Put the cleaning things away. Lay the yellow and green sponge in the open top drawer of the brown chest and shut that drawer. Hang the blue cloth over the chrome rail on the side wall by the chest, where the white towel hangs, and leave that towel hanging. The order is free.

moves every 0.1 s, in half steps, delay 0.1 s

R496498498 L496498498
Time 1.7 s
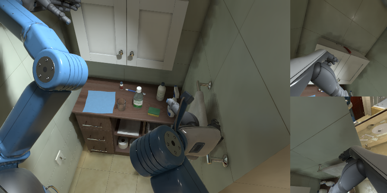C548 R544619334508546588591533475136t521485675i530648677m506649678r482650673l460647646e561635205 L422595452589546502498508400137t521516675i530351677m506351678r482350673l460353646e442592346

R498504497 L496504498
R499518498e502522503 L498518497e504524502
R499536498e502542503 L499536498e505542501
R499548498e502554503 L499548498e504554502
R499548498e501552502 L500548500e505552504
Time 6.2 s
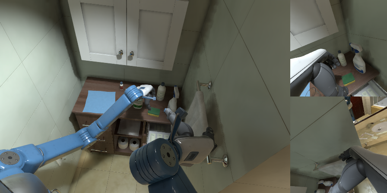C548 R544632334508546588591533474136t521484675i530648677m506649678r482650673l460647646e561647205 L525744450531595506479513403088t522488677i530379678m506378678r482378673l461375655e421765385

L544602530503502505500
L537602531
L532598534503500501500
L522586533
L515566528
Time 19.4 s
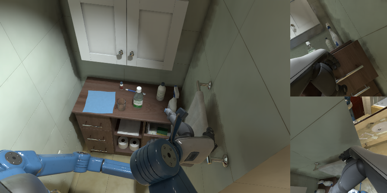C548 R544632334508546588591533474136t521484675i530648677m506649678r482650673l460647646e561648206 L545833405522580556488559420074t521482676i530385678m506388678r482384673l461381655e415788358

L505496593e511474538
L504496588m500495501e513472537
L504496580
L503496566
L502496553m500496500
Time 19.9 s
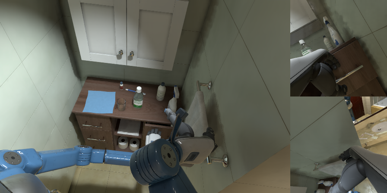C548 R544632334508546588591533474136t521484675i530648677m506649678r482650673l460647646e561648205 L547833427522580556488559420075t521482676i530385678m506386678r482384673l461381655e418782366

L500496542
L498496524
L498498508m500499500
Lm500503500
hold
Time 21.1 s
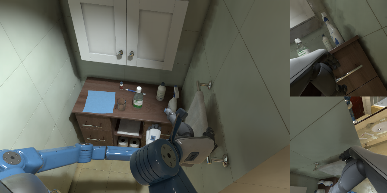C548 R544632334508546588591533474136t521484675i530648677m506649678r482650673l460647646e561648205 L548833436522580555488559420076t521482676i530385678m506385678r482384673l461381655e419780369

hold
L483484480t500502501i500499500m500499500r500499500l500499500
L469470460t500505501i500495500m500495500r500495500l501497500
L449450447500496496500t500507501i500493500m500493500r500493500l501496501e453520503
L436434452499488494500t500505500e454518502
L424424471497478490500e461514500
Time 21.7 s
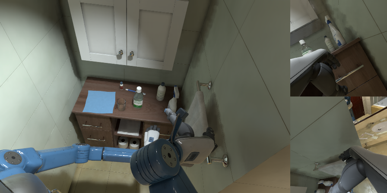C548 R544632334508546588591533475136t521484675i530648677m506649678r482650673l460647646e561648205 L543828429523580556489559420084t521486677i530381679m506381678r482380673l461378655e412783369

L421420494497470488500l499497499e474512499
L417418510496466486500l499497499e484508500
L416420516496464486500e488506500
L414422519496462486500e493502500
L412424521496462486500e496500500
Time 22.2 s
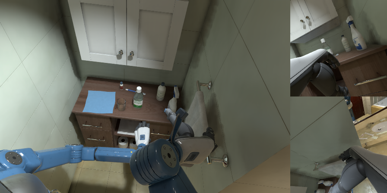C548 R544632334508546588591533475136t521484675i530648677m506649678r482650673l460647646e561648205 L523808427519579558515556418090t521489677i530378678m506378678r482377673l461374655e402787370

L410430522494462487500e499510482
L408438525494460487500e508526451
L405446529494460487500e511530442
L403452533494460487500
L401458537494460487500
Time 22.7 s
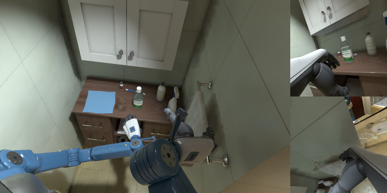C548 R544632334508546588591533474136t521484675i530648677m506649678r482650673l460647646e561648205 L501792433512580558547547425090t521489677i530378678m506378678r482377673l461374655e400791363

L401462537494460487500
L400470539493462485500e504504491
L397474541492462486500e509506480
L394482545492462486500e514506477
L394484545493462488500e522506475
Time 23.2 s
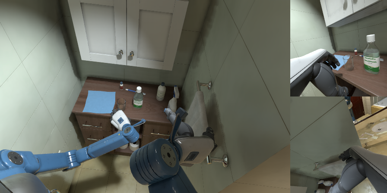C548 R544632334508546588591533475136t521484675i530648677m506649678r482650673l460647646e561648205 L476783442505583555574534442090t521489677i530378678m506378678r482377673l461374655e398793359

L395488547491462489500e531504474
L396488549490462487500e540498478
L403492552488462488500e551488488
L411500554484464489500e562480498
L426506559479468492500e571468513
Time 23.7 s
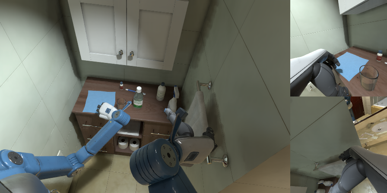C548 R544632334508546588591533474136t521484675i530648677m506649678r482650673l460647646e561648205 L451781455500588547592519465090t521489677i530378678m506378678r482377673l461374655e405794353

L438514561474470492500e577458526
L452518559473474493500e577448535
L461522556473478493500e570442542
L476520545475486494500e556446539
L485516533481490495500e541456533
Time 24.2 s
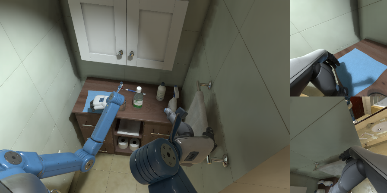C548 R544632334508546588591533474136t521484675i530648677m506649678r482650673l460647646e561648205 L436785469499597526599505485090t521489677i530378678m506378678r482377673l461374655e422784359

L493508516
hold
hold
hold
hold
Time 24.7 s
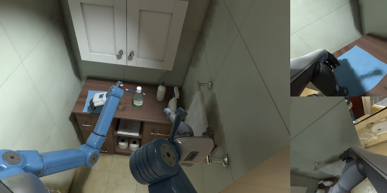C548 R544632334508546588591533474136t521484675i530648677m506649678r482650673l460647646e561647205 L434788473500599517599502489090t521489677i530378678m506378678r482377673l461374655e427778363

L498516501
L498534501
L498546501
L499544498
L499536498
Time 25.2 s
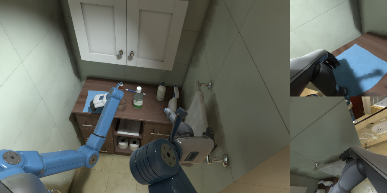C548 R544632334508546588591533474136t521484675i530648677m506649678r482650673l460647646e561648205 L434793473500598517599502489090t521489677i530378678m506378678r482377673l461374655e427780362

L499528498
L499518498
L499516498
L499514498
Lt500501500
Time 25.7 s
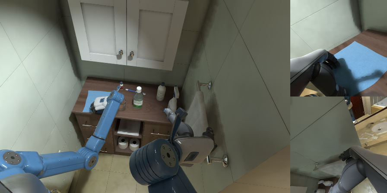C548 R544632334508546588591533474136t521484675i530648677m506649678r482650673l460647646e561647205 L434799473499598518599503489090t521489677i530378678m506378677r482377673l461374655e426781360

hold
hold
hold
L499510498t500497500i500502500m499503501r500503500l500504500
L499506498t500496500i500503500m500505501r500505500l500506500
hold
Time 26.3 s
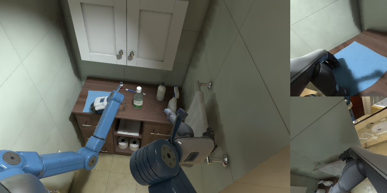C548 R544632334508546588591533474136t521484675i530648677m506649678r482650673l460647646e561648205 L434799473499598518599503489089t521489677i530378678m506378677r482378673l461375655e426781360

Lt500496500i500504500r500505500l500505500
Lt500496500i500504500r500505500l500506500
Lt500496500i500504500r500505500
Lt500496500i500504500m499505500r500505500l500505500
Lt500496500i500505500r500505500l500506500
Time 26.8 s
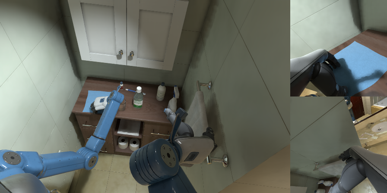C548 R544632334508546588591533474136t521484675i530648677m506649678r482650673l460647646e561648205 L434799473499598518599503489083t522485677i530384678m506379678r482386673l461385655e426781360

L500506500500498500500t500495500i500505500r500505500
Li500506500m500505500r500505500l500506500
Lt500495500i500506500m500505500r500505500l500506500
Lt500495500i500506500m500505500r500506500
Li500506500r500506500l500505500
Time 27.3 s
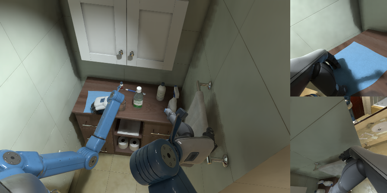C548 R544632334508546588591533474136t521484675i530648677m506649678r482650673l460647646e561648205 L435799473499598518599503490074t521483677i530392678m506383678r483393673l461394655e426781360

Lt500494500i500507500m500505501r500506500l500505500
Lt500494500i500507500r500506500l500505500
Lt500494500i500507500m500505501r500506500l500505500
L499506498500500500500t500494500i500507500m500505500r500506500l500505500
Lt500494500i500507500m500505500r500506500l500505500
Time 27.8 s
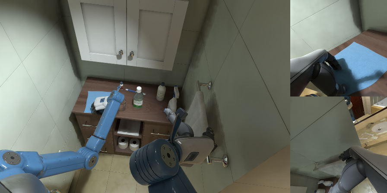C548 R544632334508546588591533474136t521484675i530648677m506649678r482650673l460647646e561648205 L434799473498598518599503490062t521477677i530403679m506387678r483402673l461401655e426781360

L499508498500500500500t500493500i500507500m500506500r500506500l500505500
Lt500493500i500507500m500505500r500506500l500505500
L497508499501500502500t500492500i500507500m500505500r500506500l500505500
Lt500492499i500507499m500505500r500506500l500505500
L496508500499500503500t500491499i500507499m500505500r500506499l500505500
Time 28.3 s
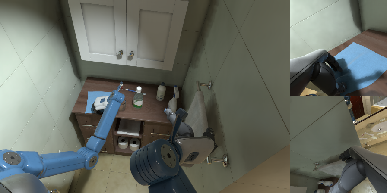C548 R544632334508546588591533474136t521484675i530648677m506649678r482650673l460647646e561648205 L435799473498598518599503490049t522473677i530413679m506394678r483411673l461409655e426781360

Lt500491499i500507499m500505500r500506499l500505500
L497506499499500503500t500493500i500505500m500505500r500506500l500505500
L497506499500500504500t500493500i500504500m500505500l501505500
Lt500493500i500504500m500505500r500505500l501505500
Lt499492500i500505500m500505500r500505500l500505500
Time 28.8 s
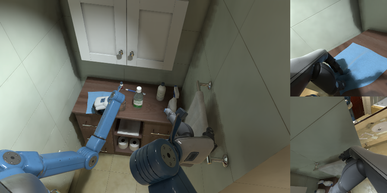C548 R544632334508546588591533474136t521484675i530648677m506649678r482650673l460647646e561648205 L435799473497598518599505490034t522467677i530422678m506401678r483420673l461417655e426781360

Lt499491499i500505500m500505500r500505500l500505500
Lt499490499i500505500m500505500r500505500l500505500
Lt500490499i500504499m500505500r500505500l500505500
Lm500505500r500504500
L499506498t500494500m500504500
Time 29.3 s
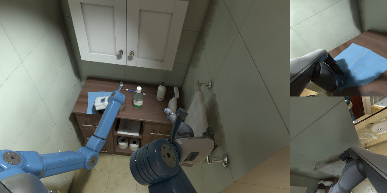C548 R544632334508546588591533474136t521484675i530648677m506649678r482650673l460647646e561648205 L434799473496598518599505490017t521457677i530429678m506409678r483428673l461425655e426781360

L499504498t500494500m500504500
L499502498t500493500m500504500
L499502498t500492499m500505500
L499500498t500492499
Lt500492499i500501500m500505500
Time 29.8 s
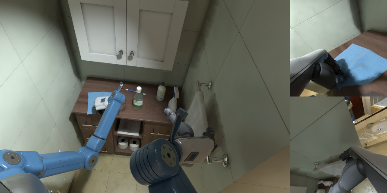C548 R544632334508546588591533474136t521484675i530648677m506649678r482650673l460647646e561648205 L434799473496598518599506490008t522451677i530430677m506414678r483430673l461427655e426781360

L499500498t500492498m500501499r500496500l500497500
Lt501481494i499508497m500504498r500497500l500498500
Lt502471490i498514495m500507497r500499500l500499500
Lt503470488i498516493
Lt503471489m500506498
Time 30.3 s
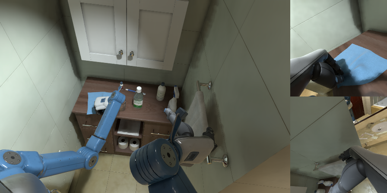C548 R544632334508546588591533474136t521484675i530648677m506649678r482650673l460647646e561648205 L435799473496598518599506490003t521447677i530428678m506417677r483427673l461425655e426781360

Lt504471489i499518493m500506498l500501500
Li499518493
hold
L499498498t504470489r500501500
L499488498m500505498
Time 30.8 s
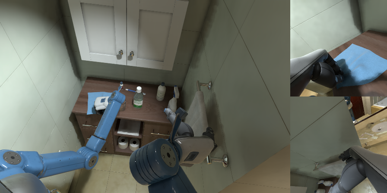C548 R544632334508546588591533474136t521484675i530648677m506649678r482650673l460647646e561648205 L434799473496598518599506490002t521447677i530429678m506419677r483429673l461426655e426781360

L499476498
L497466499502500499500l500501500
L497460499506502499500t504469488m501503499
L497452499512510497500
L496444498520516495500
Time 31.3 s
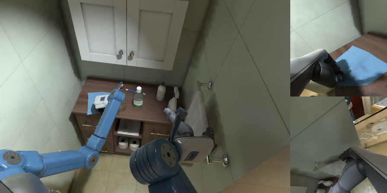C548 R544632334508546588591533474136t521484675i530648677m506649678r482650673l460647646e561648205 L434795473496598518599506490000t521447677i530429678m505423676r483429673l461427655e426780361

L495436496526518493500m500502499
L495428496528520492500e475526478
L497422495530522491500e473524482
L497418495530522491500e474522483
L501414490530522491500e478518483
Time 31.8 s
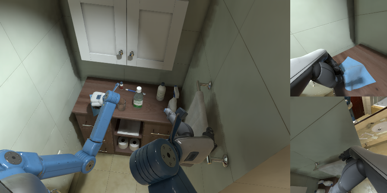C548 R544632334508546588591533474136t521484675i530648677m506649678r482650673l460647646e561648205 L435777474507592539596504474000t521447677i530429678m506423676r483430673l461427655e421786356

L501406486530522491500e479516485
L504396479532524490500e481514488
L506392475532522490500e487510494
L513390471530522491500t504469488e493504500
L519390470527522491500e499498505
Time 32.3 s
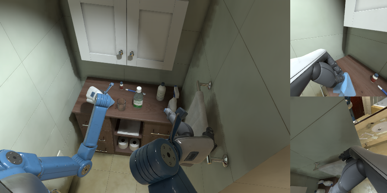C548 R544632334508546588591533474136t521484675i530648677m506649678r482650673l460647646e561648205 L437752471523578558590506456000t521447677i530429678m506423676r483430673l461427655e416790352

L525392468525522492500e496494516
L532394469523524491500e477492540
L541398468520524490500e483486545
L548402467517526490500e507478535
L555406464514526492500e532472523
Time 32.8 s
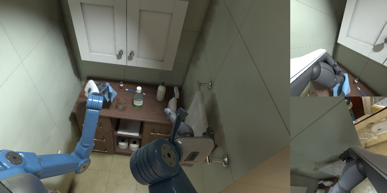C548 R544632334508546588591533474136t521484675i530648677m506649678r482650673l460647646e561648205 L445725463540563566580510441000t520447677i530429678m506423676r483430673l461427655e413789358

L560408464512526493500e541468522
L564410463511526491500e535466528
L563412464511526491500e511464549
L561414466511524491500e511462549
L556420469509524492500e524462537
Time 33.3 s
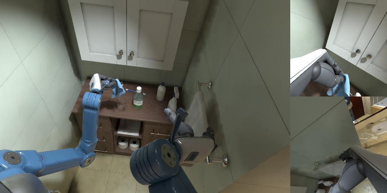C548 R544632334508546588591533474136t521484675i530648677m506649678r482650673l460647646e561647205 L462702454558553562567512427000t520446677i530429678m506423676r483430673l461427655e421780366

L547432474508520493500e531468521
L534450479506516494500e508476525
L516474488e494490518
L502490496
hold
